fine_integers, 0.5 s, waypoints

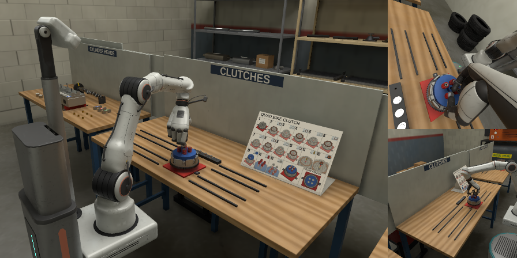R 543 163 119, 14 13 -98, -75 -63 -19, 6, tips 24 47 154, 25 87 157, 9 62 105, -14 57 94, -31 56 85. Base. Camera -380 -932 755, 62 69 -36, 75 -66 2
54280,16346,11932,-26878,12459,-1079,650,2438,4659,15403,2521,8718,15677,904,6159,10495,-1408,5719,9398,-3058,5555,8469,0,0,0

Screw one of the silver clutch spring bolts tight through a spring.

54147,16196,11732,-29275,4469,-307,0,2462,4887,15488,2636,7721,15703,885,6226,10517,-1411,5723,9420,-2953,5582,8445,11,4,7
